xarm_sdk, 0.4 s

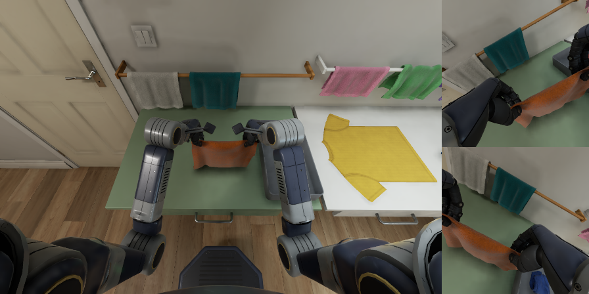R 493 -93 1030, 2 21 -98, 100 -1 2, 2, tips 16 39 123, 21 56 125, 5 56 124, -12 59 120, -28 52 109. L 494 76 1031, 2 -21 -98, -100 0 -2, 1, tips 15 -39 123, 22 -55 125, 4 -55 124, -12 -58 120, -27 -52 108. Base. Head 0 55. Camera 106 0 1559, 57 0 -82, 0 -100 0
right.set_servo_cartesian([492.9, -92.6, 1030.3, 178.7, -12.0, 89.9])
right.set_gripper_position(16)
right.move_thumb(15.7, 39.2, 123.2)
right.move_index(20.5, 55.8, 125.0)
right.move_middle(4.5, 56.2, 124.0)
right.move_ring(-12.1, 58.7, 120.4)
right.move_little(-27.5, 52.4, 109.1)
left.set_servo_cartesian([494.5, 75.8, 1031.2, -178.6, -12.1, -90.5])
left.set_gripper_position(5)
left.move_thumb(15.4, -39.5, 123.0)
left.move_index(22.1, -54.6, 125.1)
left.move_middle(4.5, -55.3, 124.4)
left.move_ring(-12.1, -57.6, 120.4)
left.move_little(-27.0, -51.6, 108.4)
base.move(0.0, 0.0, 0.0)
head.move(0.0, 55.0)

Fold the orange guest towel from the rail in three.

right.set_servo_cartesian([469.9, -92.9, 1017.1, 179.8, -12.0, 89.7])
right.set_gripper_position(0)
right.move_thumb(17.8, 57.8, 115.1)
right.move_index(20.5, 44.8, 121.0)
right.move_middle(4.7, 52.0, 122.3)
right.move_ring(-12.1, 58.5, 120.4)
right.move_little(-27.5, 53.4, 109.1)
left.set_servo_cartesian([471.1, 76.0, 1017.0, -179.7, -12.1, -90.3])
left.set_gripper_position(0)
left.move_thumb(17.2, -58.5, 114.9)
left.move_index(20.5, -43.2, 120.3)
left.move_middle(4.1, -50.8, 122.4)
left.move_ring(-12.1, -57.5, 120.4)
left.move_little(-27.1, -51.6, 108.4)
base.move(0.0, -0.1, 0.0)
